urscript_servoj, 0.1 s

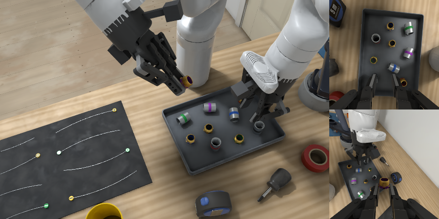R joints 67 -38 96 137 -9 55 140, 254 -306 221, 11 74 -66, 92 17 34, 21. L joints 98 37 25 106 -20 32 -22, 160 -152 79, 11 -14 -98, -65 -76 4, 33. Camera 568 -180 664, -48 -22 -85, -40 92 -2
servoj([1.1754, -0.6698, 1.6778, 2.3908, -0.1658, 0.9607, 2.4448]) # right
rq_move(192) # right
servoj([1.7111, 0.6421, 0.4349, 1.8515, -0.3422, 0.5532, -0.3873]) # left
rq_move(157) # left

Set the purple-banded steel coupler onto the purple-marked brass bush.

servoj([1.1745, -0.6687, 1.6767, 2.3909, -0.1660, 0.9609, 2.4446]) # right
rq_move(254) # right
servoj([1.7450, 0.6312, 0.4208, 1.9034, -0.3136, 0.4007, -0.3468]) # left
